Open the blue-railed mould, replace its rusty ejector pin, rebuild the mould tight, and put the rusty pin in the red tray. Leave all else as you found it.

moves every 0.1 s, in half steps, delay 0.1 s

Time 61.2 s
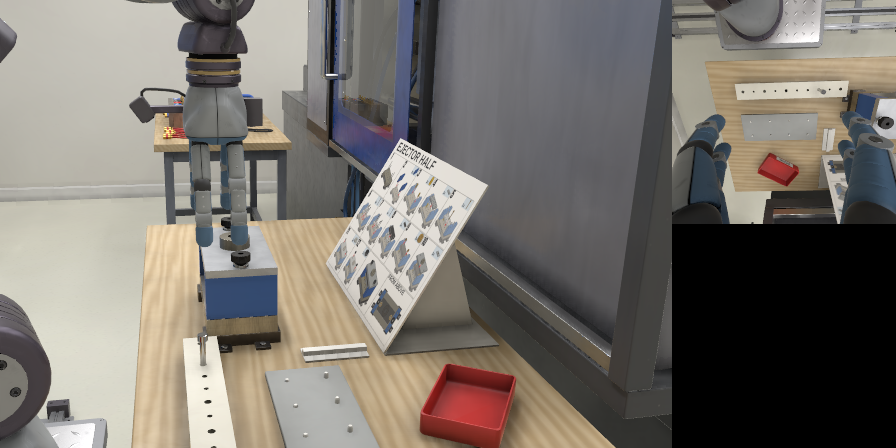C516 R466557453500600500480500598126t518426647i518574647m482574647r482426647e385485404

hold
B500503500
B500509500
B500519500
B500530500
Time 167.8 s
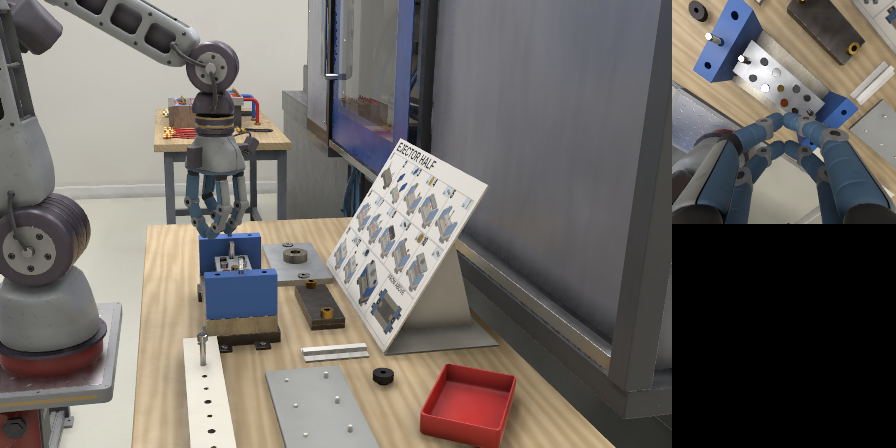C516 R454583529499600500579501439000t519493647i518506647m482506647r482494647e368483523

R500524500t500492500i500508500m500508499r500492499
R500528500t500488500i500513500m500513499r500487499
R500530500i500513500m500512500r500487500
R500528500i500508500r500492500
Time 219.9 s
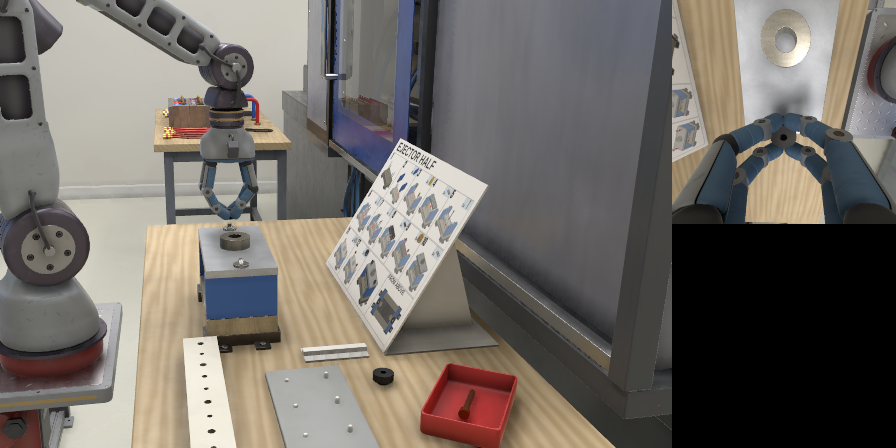C516 R455585563500600500404500474000t519492645i518507645m482508645r482491645e380481521

hold
R500500500
hold
R500502500
R500506500500498500500
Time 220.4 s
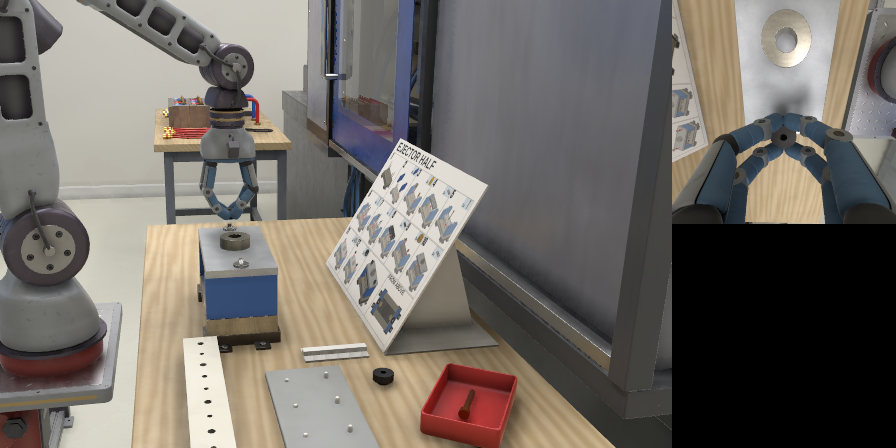C516 R455585563500600500404500474000t519492645i518507645m482508645r482491645e380481521

R500510500
R500512500
R500512500
R500512500500498500500
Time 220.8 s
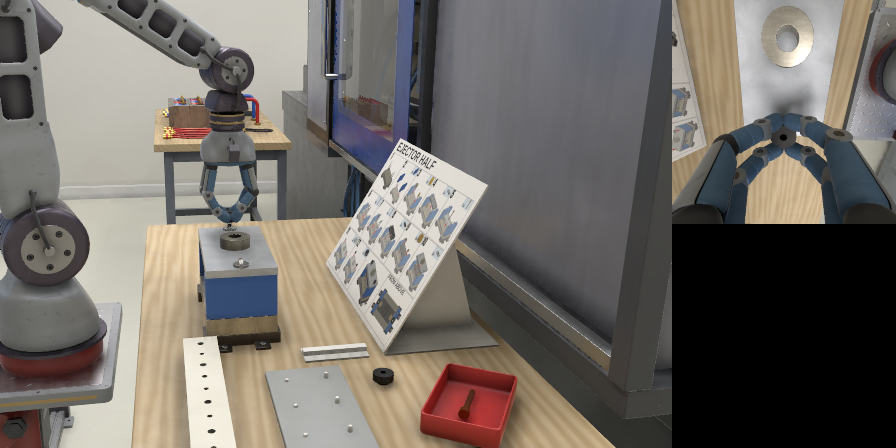C516 R455587563500600500404500473000t519492645i518507645m482508645r482491645e381481521

R500510500500524500500
R500506500500574500500
R500504500500612500500
R500504500500628500500
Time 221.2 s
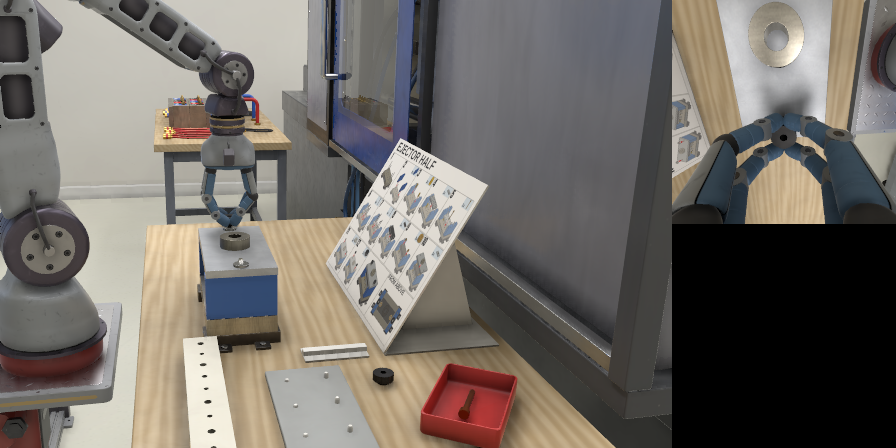C516 R455588563500600500400500493000t519492645i518507645m482508645r482492645e382481522

R500504500500630500500
R500504500502630501500
R500504500502630501500
R498504499502632501500
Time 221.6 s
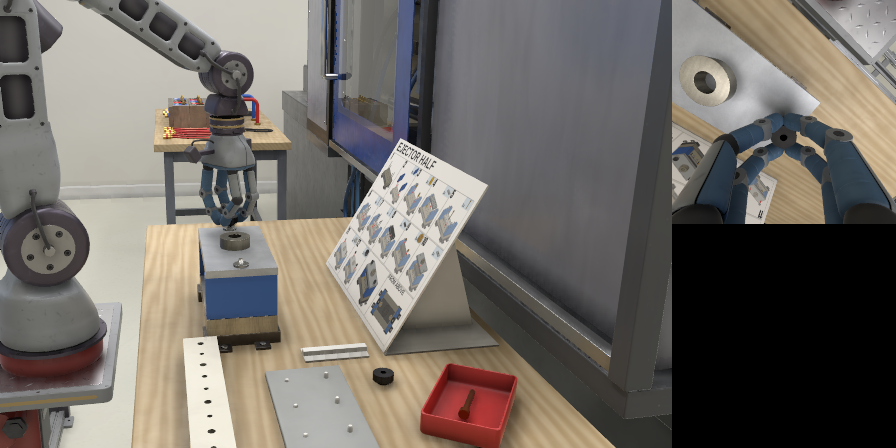C516 R455589563500600500431500572000t519492645i518507645m482508645r482492645e382481522

R498504499499632502500
R498504499499630502500
R498504499499630502500
R498504499500630500500
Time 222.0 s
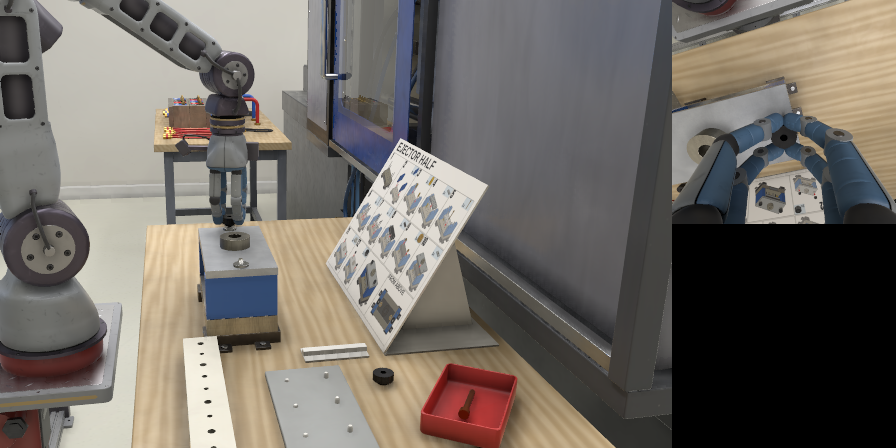C516 R455589563500600500513500599000t519493645i518507645m482508645r482492645e382481522

R498504499500632500500
R498504499500632500500
R498504499500630500500
R498504499500630500500
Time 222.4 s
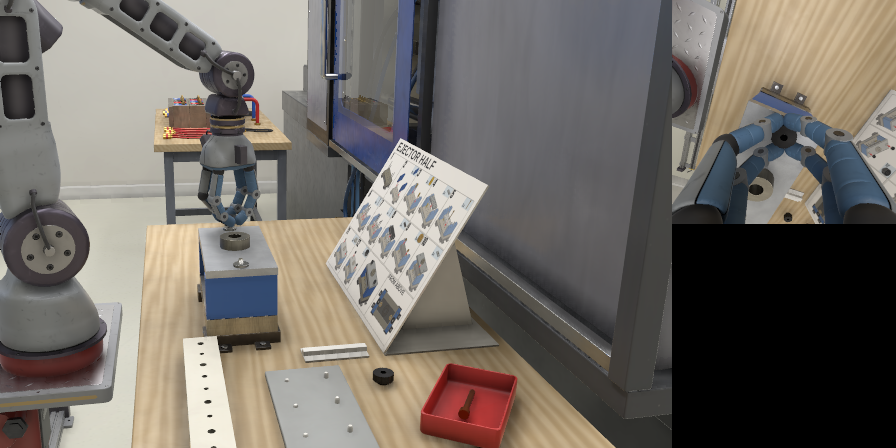C516 R455589563500600500586500552000t519493645i518507645m482508645r482492645e382481522

R498504499500630500500
R498504499502632501500
R498504499502630501500
R498504499500630500500
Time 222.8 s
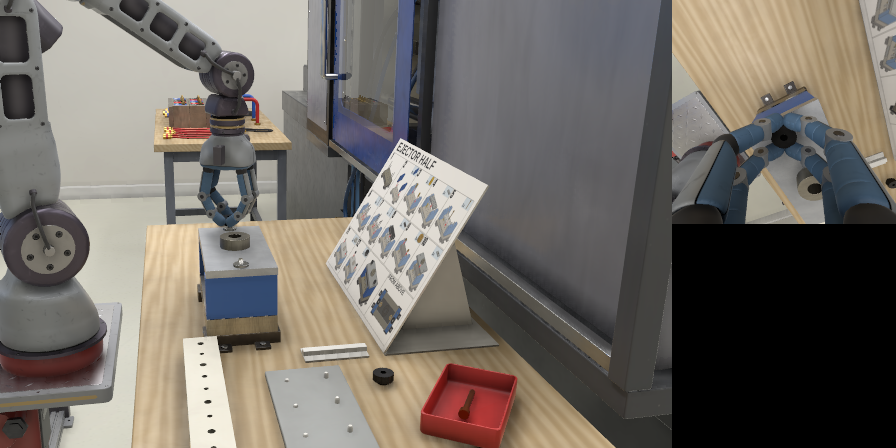C516 R455589563500600500594500466000t519493645i518507645m482508645r482492645e382481522

R498504499499630502500
R498502499499632502500
R498502499500632500500
R498498499500630500500
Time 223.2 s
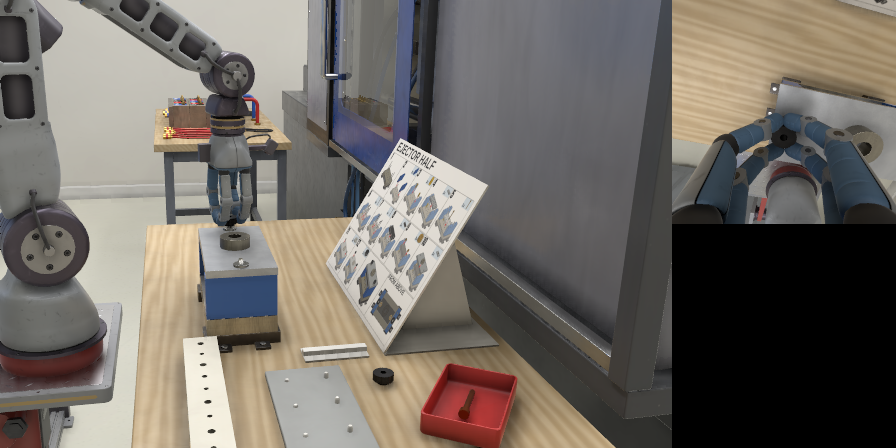C516 R455589563499600500532500405000t519492645i518507645m482508645r482492645e382481522

R498496499500630500500
R500494500499630502500
R499492502500602500500
R500492500500554500500
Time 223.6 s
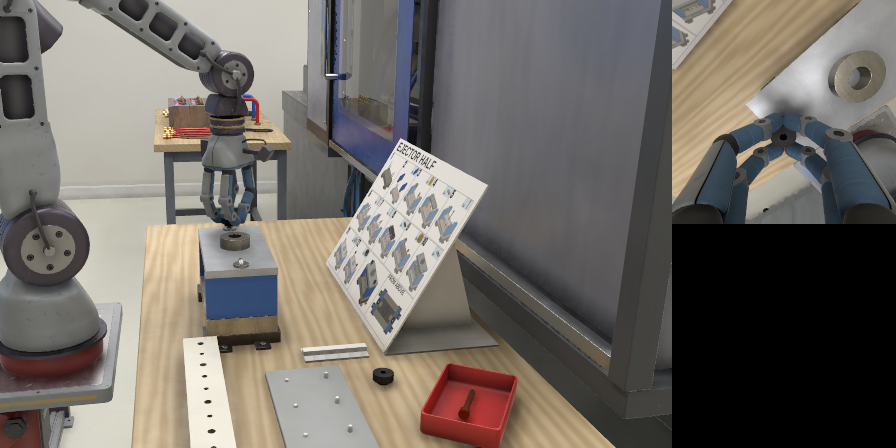C516 R455588563500600500446500416000t519492645i518507645m482508645r482492645e382481522

R498492499500518500500
R500494500
hold
Rt500507497i500489495m500490496r500511495
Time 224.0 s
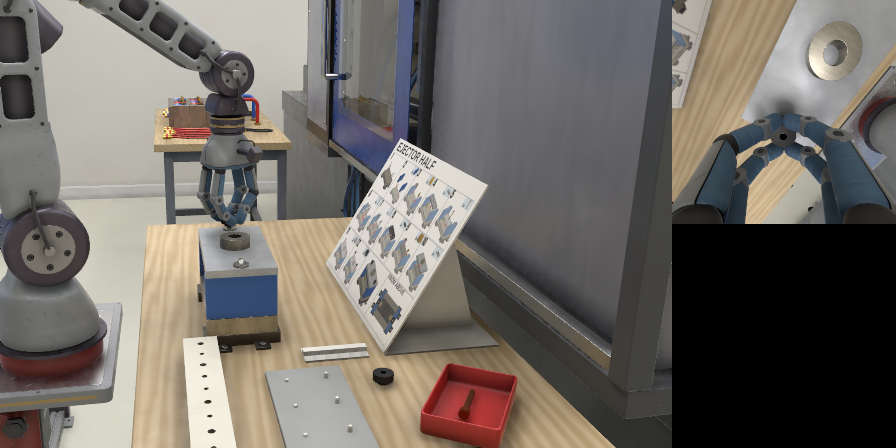C516 R455588563500600500427500432000t519492646i518507645m482508645r482492646e382481522

R500496500t500502499i500496499m500497499r500504499
R500498500t500499500i500500499m500500499r500499500
R500500500i500500499m500500499
R500502500500494500500t500499499i500500499m500500499r500499499
R500502500500452500500t500499500i500501500m500501500
R500500500500406500500t500497500i500503500m500503500r500497500
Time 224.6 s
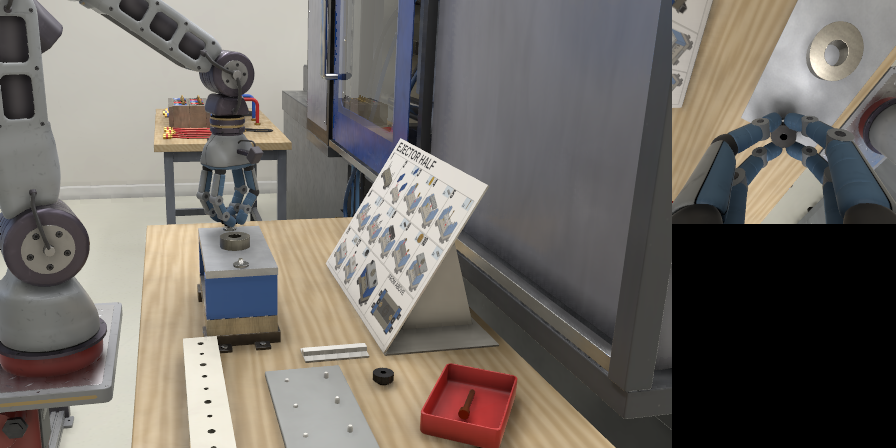C516 R455588563500600500428500431002t519490646i518509646m482510645r482490646e382481522

R500500500500378500500t499492501i500508500m500509501r500493500
R500500500500372500500t499490501i500509500m500511501r500492501
R500500500500370500500i500509500m500509501
R498500499500370500500t500498500i500504501m500503501r500497501
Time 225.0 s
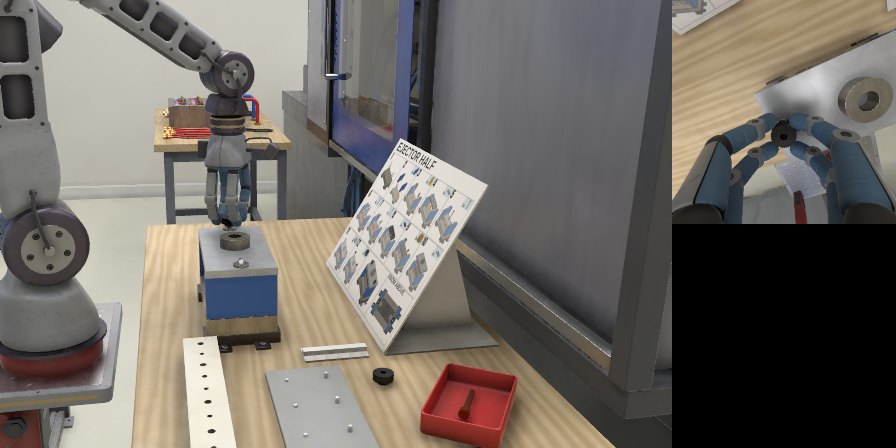C516 R455588563500600500494500400016t519483646i518516646m482516646r482484646e382481522

R498500499500372500500t500501500i500500501m500499501
R500500500500372500500
R500500500500372500500r500501500
R500500500500370500500
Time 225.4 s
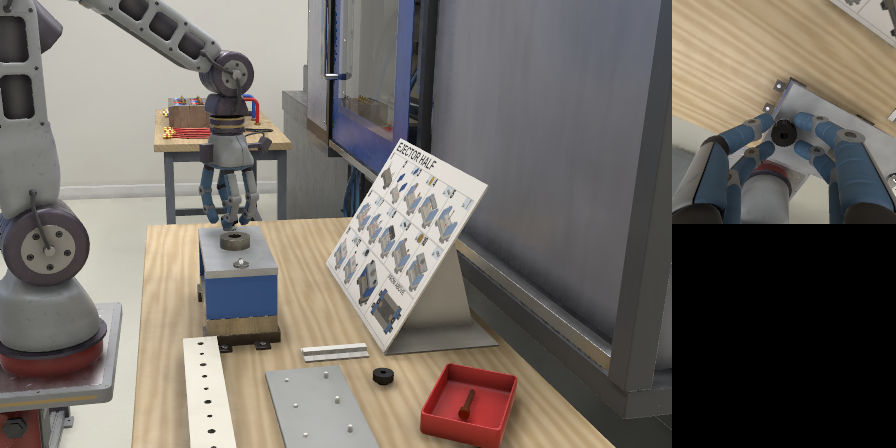C516 R455588563500600500574500432022t518481647i518519647m482519647r482481647e382481522

R500500500500370500500
R500500500500372500500
R500500500500372500500
R500500500500372500500
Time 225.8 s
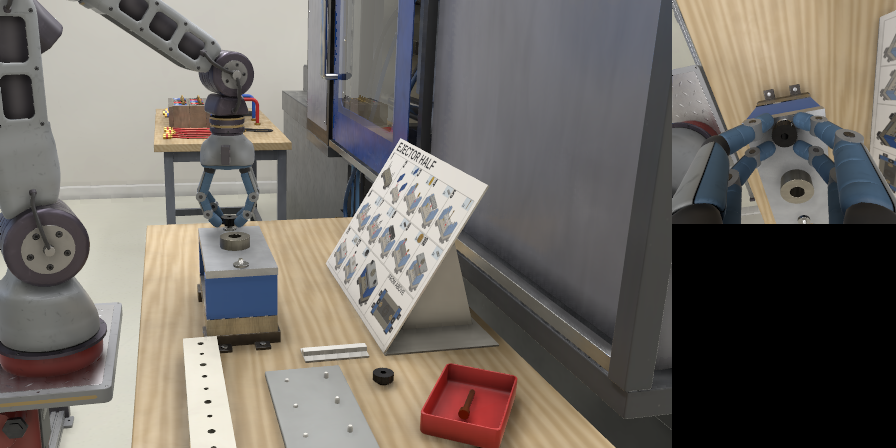C516 R455588563500600500599500515021t518481647i518518647m482518647r482482647e382481522

R500500500500370500500
R500500500500370500500
R500500500500372500500
R500500500500372500500
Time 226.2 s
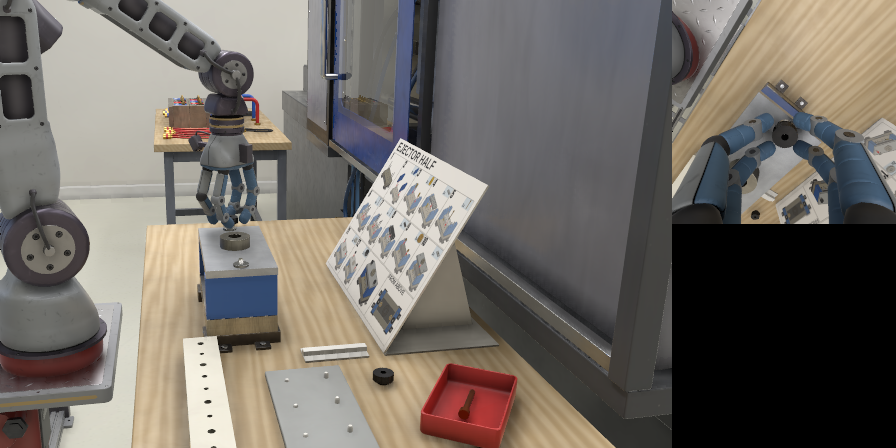C516 R455588563500600500550500587021t518481647i518518647m482518647r482482647e381481522

R500500500500372500500
R500500500500370500500
R500500500500370500500
R500500500500372500500
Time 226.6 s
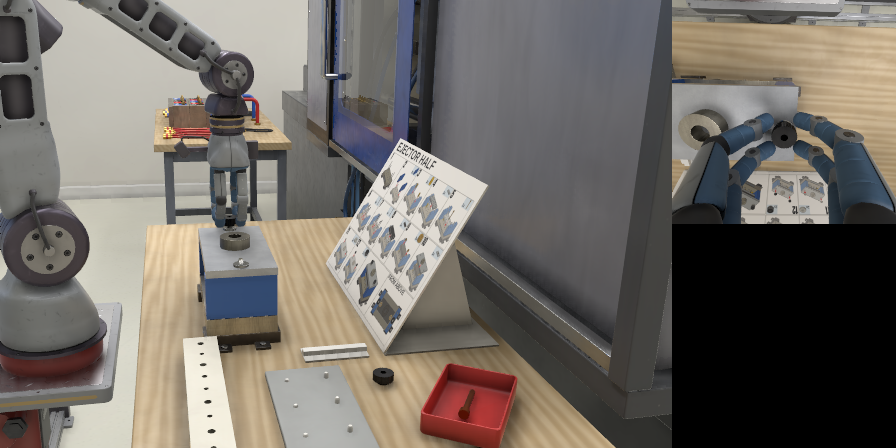C516 R455588563500600500464500593021t518481647i518518647m482518647r482482647e381481522

R500500500500372500500
R500500500500372500500
R500500500500370500500
R500500500500378500500
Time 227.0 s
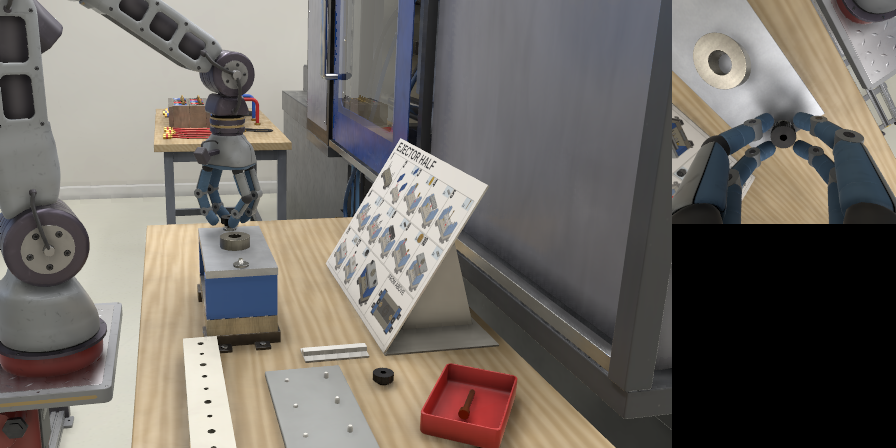C516 R455588563499600500405499531021t518481647i518518647m482518647r482482647e382481522

R500500500500420500500
hold
hold
R500500500501500498500
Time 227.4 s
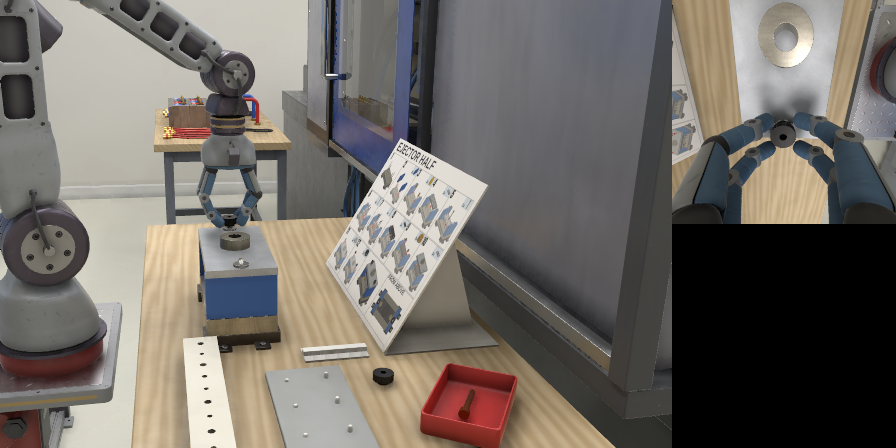C516 R455588563499600500404499474021t518481647i518518647m482518647r482482647e382481522

hold
hold
Rt500503500i500496500m500496500r500504500
Rt500505500i500494500m500494500r500506500
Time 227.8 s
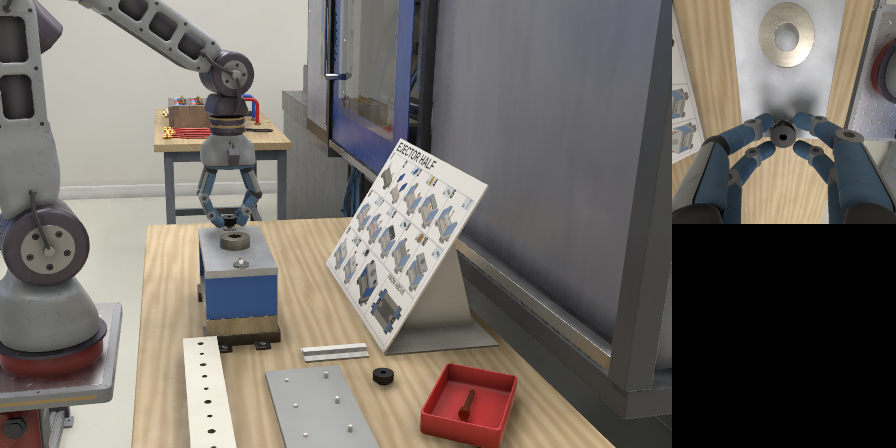C516 R455588563500600500404500474021t518481647i518518647m482518647r482482647e381481522

R500500500500498500500t500505500
Rt500505500i500494500m500494500r500506500
Rt500505500i500494500m500494500r500506500
R500500500500506500500t500505500i500494499m500494499r500501499
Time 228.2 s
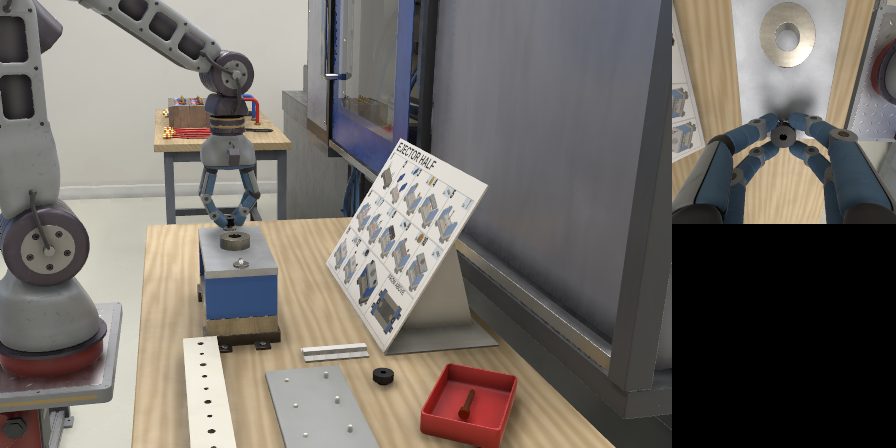C516 R455588563500600500404500473010t518487647i518513647m482513647r482487647e381481522

R500502500499548502500t500501500i500497499m500497499r500504499
R500502500499596502500t500505497i500492496m500491496r500510496
R500500500500622500500t500509495i500487493m500486493r500516493
R500500500500628500500t500510495i500486493m500484492r500516493
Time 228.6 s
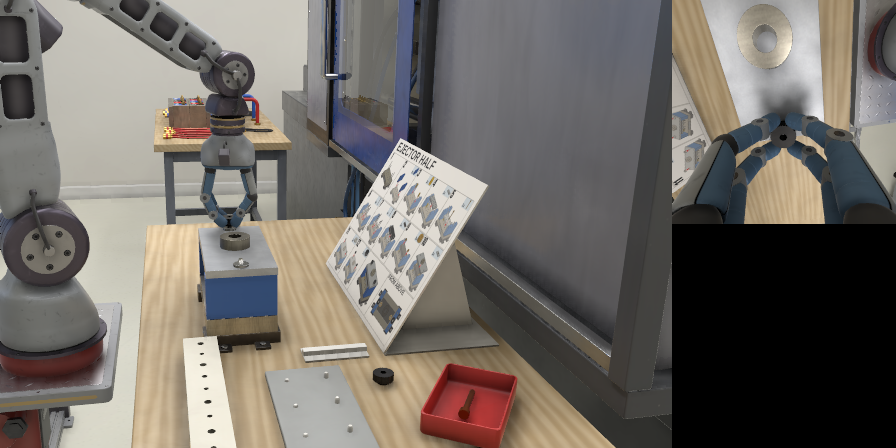C516 R455589563499600500400499504004t519489647i518509647m482510647r482489647e382481522

R500500500500630500500t500509496i500486493m500485492r500516492
R500498500499630502500
R498498499500628500500r500515493
R498498499500628500500
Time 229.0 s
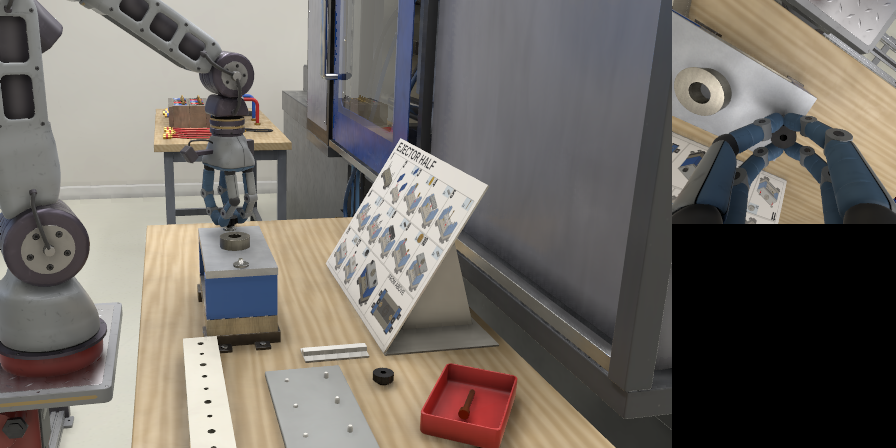C516 R455589563499600500440500580000t519493645i518507645m482507645r482492646e382481522

R498498499500630500500
R498498499499630502500
R498498499500630500500
R498498499500630500500
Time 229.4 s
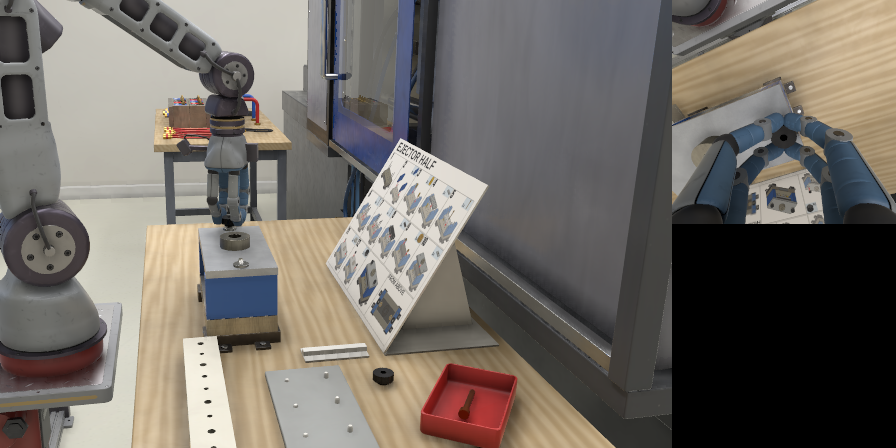C516 R455589563500600500525500597000t519493645i518507645m482508645r482492646e382481522

R498498499502630501500
R498498499502628501500
R498498499500628500500
R498498499500630500500
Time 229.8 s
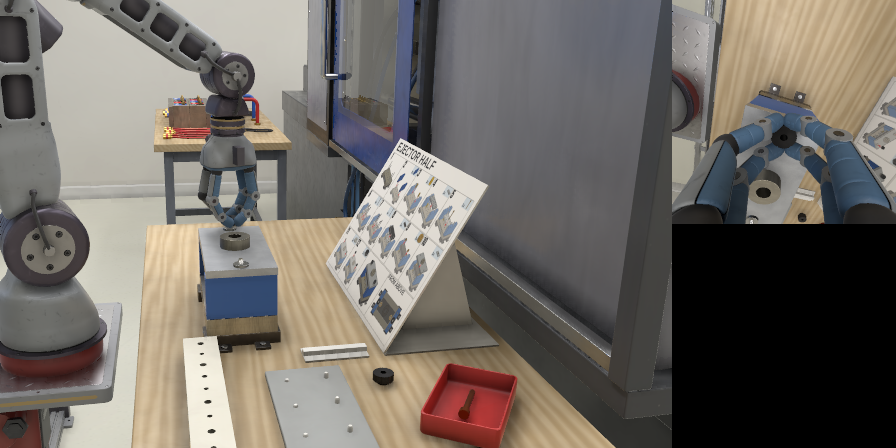C516 R455589563499600500591500541000t519493645i518507645m482508645r482492646e382481522

R498498499500630500500
R498498499500630500500
R498498499500628500500
R498498499500630500500
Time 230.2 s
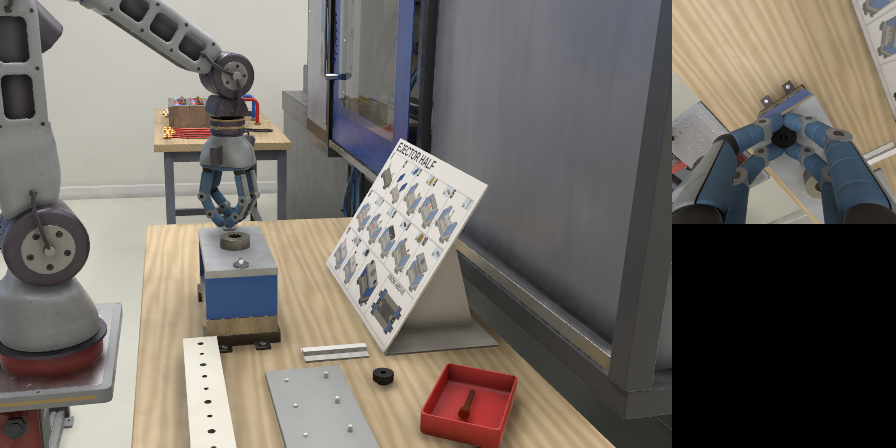C516 R455589563500600500589500455000t519493645i518507645m482507645r482492646e382481522

R498498499502630501500
R497498500502630501500
R497498500500628500500
R500498500499628502500
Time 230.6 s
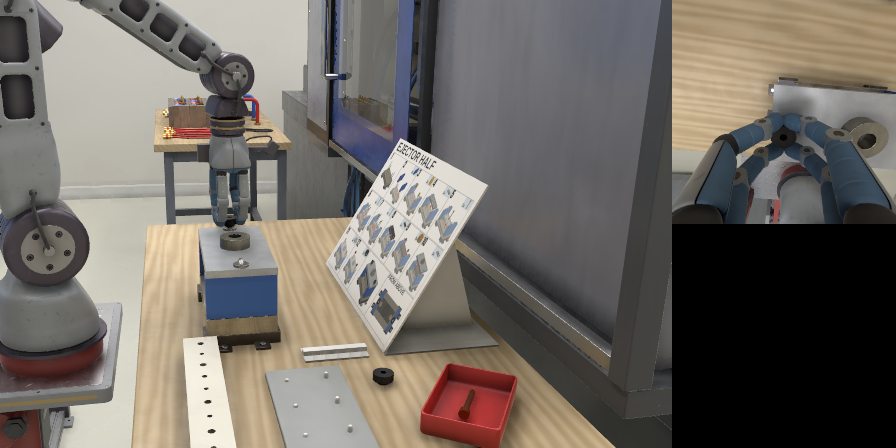C516 R455589563500600500521501402000t519493645i518507645m482507645r482492646e382481522

R500498500500630500500
R500498500500622500500
R500498500500580500500
R500498500
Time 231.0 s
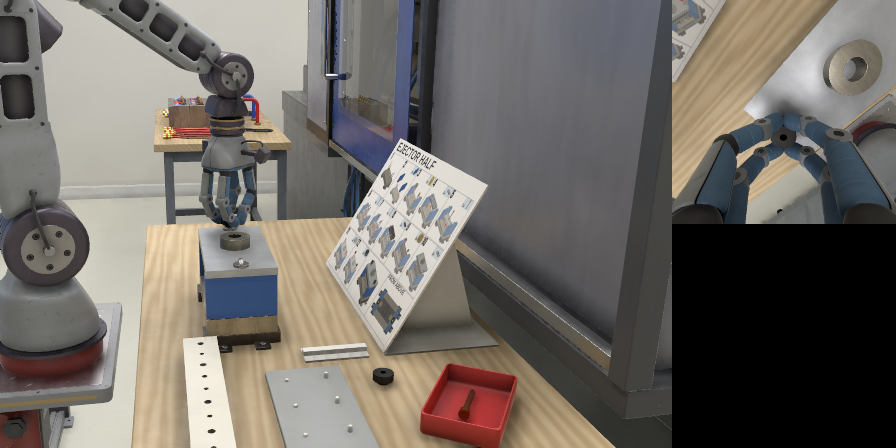C516 R455589563500600500438500422000t519493645i518507645m482507645r482492646e382481522

R500498500500506500500
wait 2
Rt499505497i500489494m500488494r500512494
R500498500500502500500t499499499i500498498m500497498r500503497
Rt499491501i500508501m500508501r500493500
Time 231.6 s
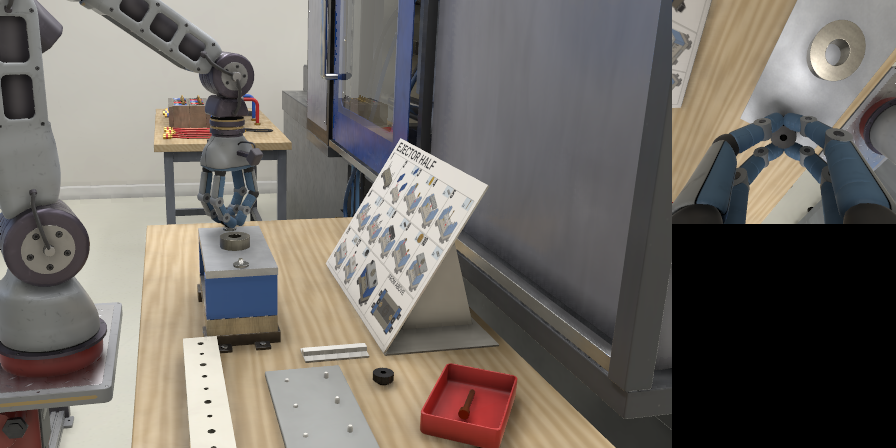C516 R455589563500600500427500431000t519493645i518507645m482507645r482492646e382481522

R500498500500494500500t499489502i500511502m500511502r500490501
R500498500500452500500t499490502i500512501m500512501r500490501
R500500500500404500500i500508501m500508501r500493501
R500500500500378500500t500499500i500503500m500503500r500497500
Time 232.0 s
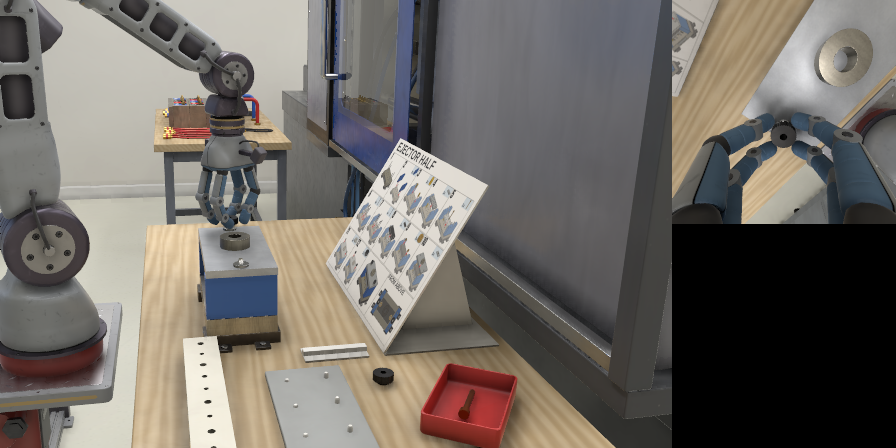C516 R455589563500600500442500418020t518482646i518518646m482518646r482482646e382481522

R500500500500372500500r500500501
R500500500500372500500i500499500m500499500r500501500
R500500500500370500500
R500500500500370500500
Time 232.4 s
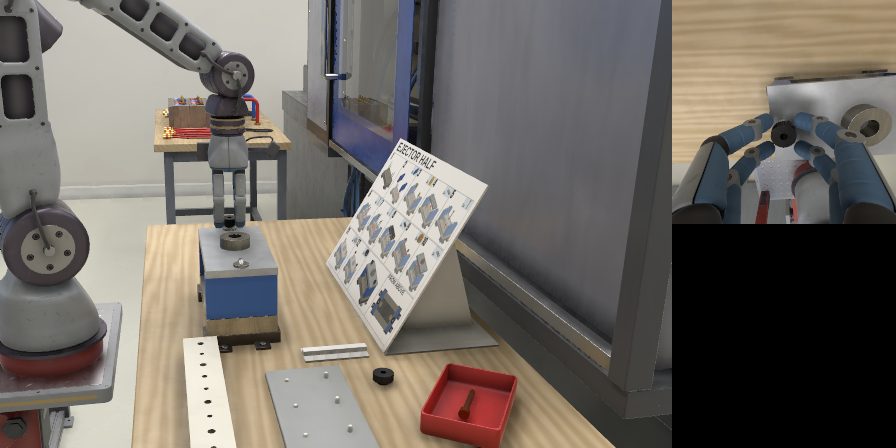C516 R455589563499600500526500404022t518481646i518519646m482519647r482481647e382481522

R500500500500372500500
R500500500500372500500
R500500500500372500500
R500500500500370500500
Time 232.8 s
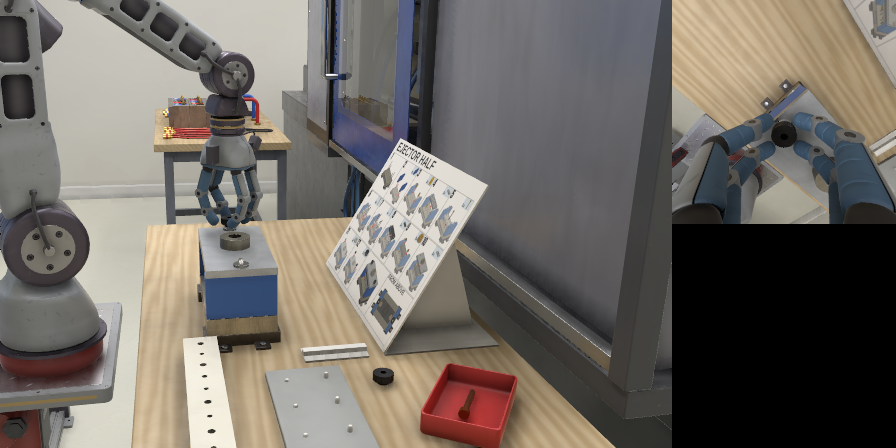C516 R455589563500600500592500460021t518481646i518519646m482519647r482482647e382481522

R500500500500370500500
R500500500500372500500
R500500500500372500500
R500500500500372500500
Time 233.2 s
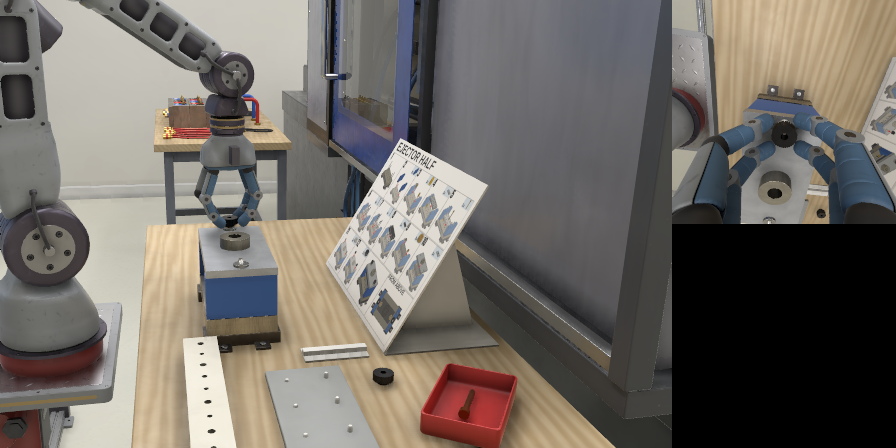C516 R455589563500600500589500547021t518481646i518519646m482519647r482482647e382481522

R500500500500370500500
R500500500500370500500
R500500500500372500500
R500500500500372500500
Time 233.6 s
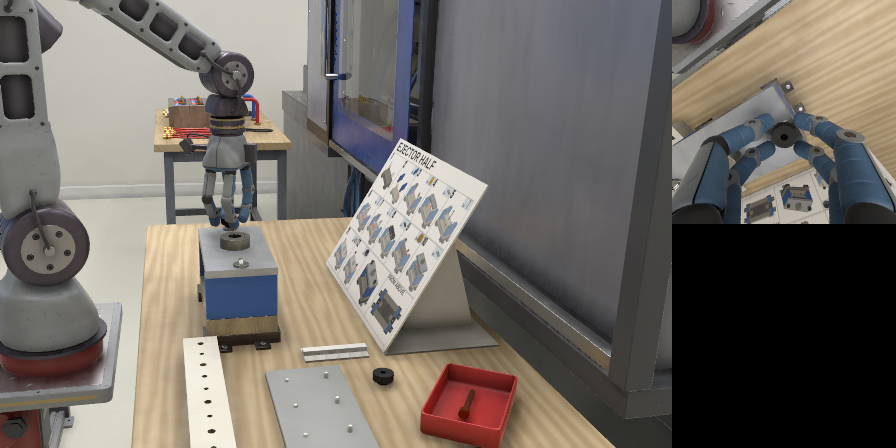C516 R455589563500600500519500598021t518481646i518519646m482519647r482482647e382481522

R500500500500372500500
R500500500500370500500
R500500500500370500500
R500500500500372500500
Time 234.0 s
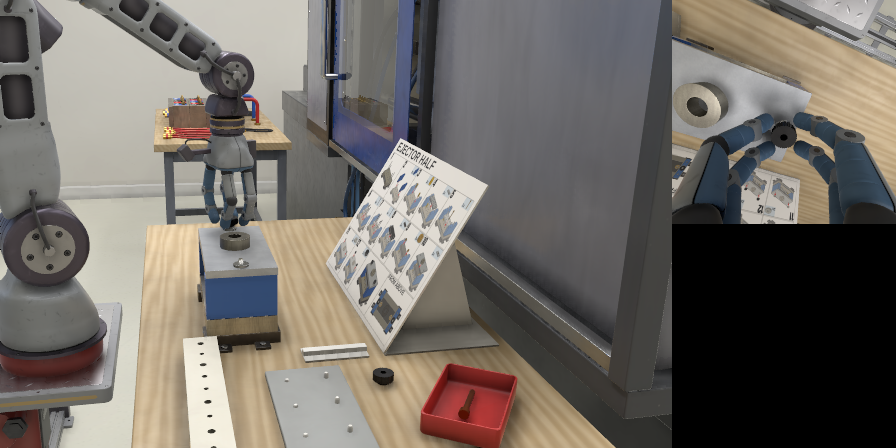C516 R455589563500600500435500576021t518481646i518519646m482519647r482482647e382481522

R500500500500372500500
R500500500500372500500
R500500500500378500500
R500500500500420500500
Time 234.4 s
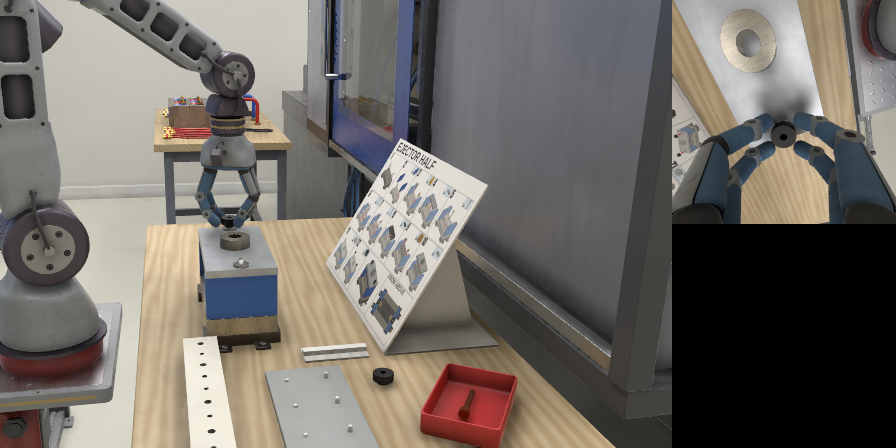C516 R455589563499600500400499498021t518481646i518519646m482519647r482482647e382481522

hold
hold
R500500500500500500500
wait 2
Rt500503500i500497500m500497500r500503500
R500500500500498500500t500504500i500495500m500495500r500505500
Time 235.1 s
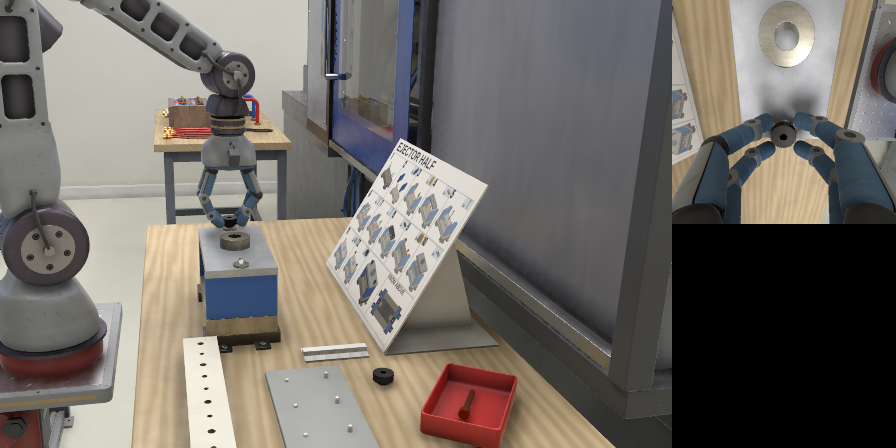C516 R455589563499600500403499474021t518481646i518518646m482519647r482482647e382481522

Rt500504500m500495500
Rt500504500i500495500m500495500r500505500
Rt500504500i500495500m500495500r500505500
R500500500500506500500t500504500i500495500m500495500r500505500
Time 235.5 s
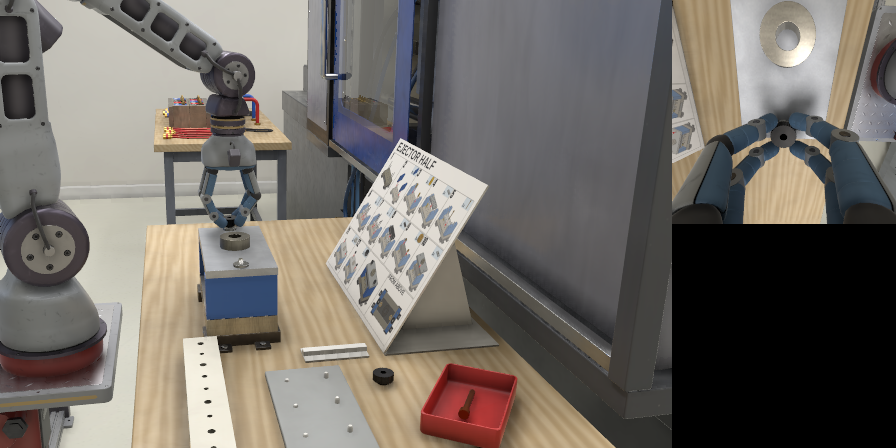C516 R455589563499600500404499473011t518486646i518513647m482513647r482487647e382481522

R500500500500548500500t500505500i500495500m500495500r500505500
R500500500500594500500t500505500i500499500m500494500r500500499
R498500499500622500500t500503500m500497500
R498502499500628500500t500504498i500493497m500493497r500507497
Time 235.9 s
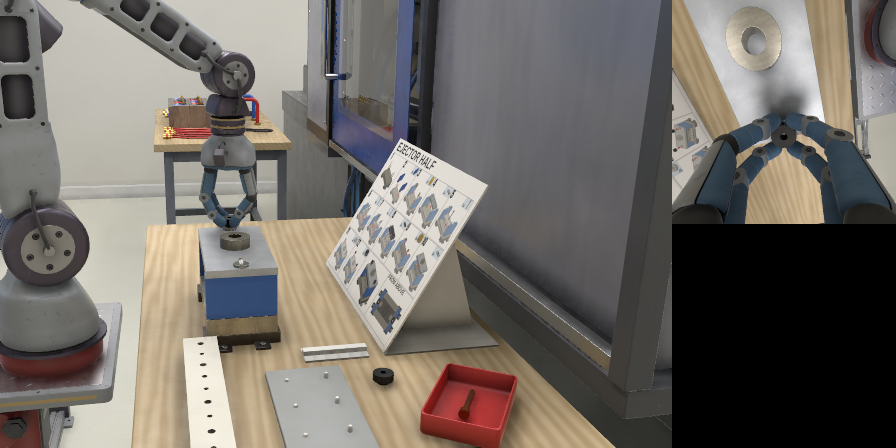C516 R455589563499600500401499514004t518490647i518510647m482510648r482489647e382481522

R500502500500630500500t500508496i500486494m500487493r500515494
R500500500499630502500t500511494i500483492m500483491r500520492
R500500500499630502500r500517493
R498500499500630500500t500510495m500483492
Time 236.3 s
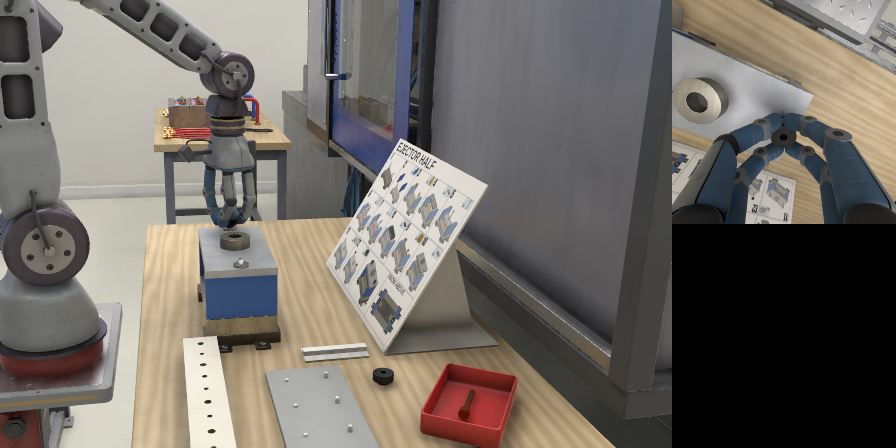C516 R455589563499600500449500586000t519492646i518507646m482508646r482492646e382481522

R498498499500628500500
R498498499500628500500i500485493r500516493
R498500499499630502500
R498500499500630500500
